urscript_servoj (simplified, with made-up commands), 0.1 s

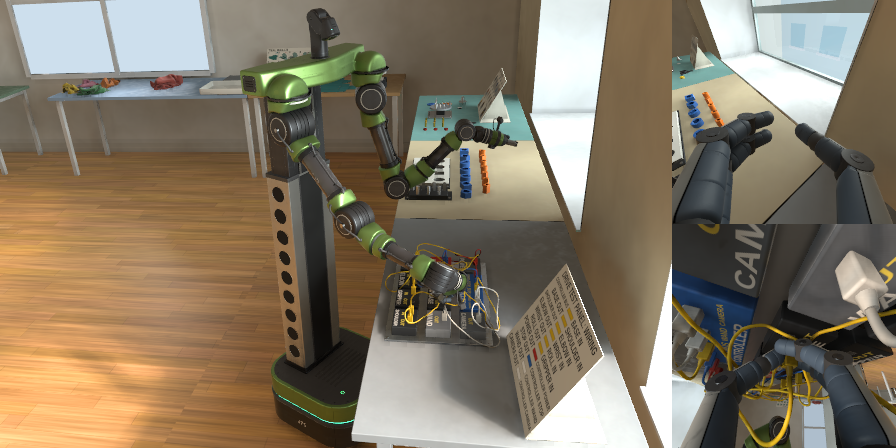R joints 6 40 42 59 -89 125, 626 -130 66, -43 43 -79, -57 -81 -13, 0, tips 0 -7 141, 12 -1 140, -12 17 147. L joints 38 8 127 -1 -64 99, 471 635 348, 15 93 -35, 98 -19 -10, 24, tips 0 21 145, 12 -20 146, -12 -20 147. Torso joints 671. Base. Camera 1446 -1618 1147, -59 69 -43, 78 63 -6
right: servoj([0.1060, 0.6923, 0.7365, 1.0216, -1.5475, 2.1866])
right: rq_move(255)
right: set_thumb([0.000, -0.007, 0.141])
right: set_index([0.012, -0.001, 0.140])
right: set_middle([-0.012, 0.017, 0.147])
left: servoj([0.6583, 0.1438, 2.2087, -0.0101, -1.1157, 1.7336])
left: rq_move(207)
left: set_thumb([0.000, 0.021, 0.145])
left: set_index([0.012, -0.020, 0.146])
left: set_middle([-0.012, -0.020, 0.147])
set_torso([0.671])
set_base([0.000, 0.000, 0.0000])

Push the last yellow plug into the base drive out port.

right: servoj([0.1019, 0.6802, 0.7491, 1.0223, -1.5448, 2.1898])
right: set_thumb([0.000, 0.012, 0.130])
right: set_index([0.012, -0.006, 0.138])
right: set_middle([-0.012, -0.008, 0.136])
left: set_index([0.012, -0.019, 0.146])
left: set_middle([-0.012, -0.021, 0.146])
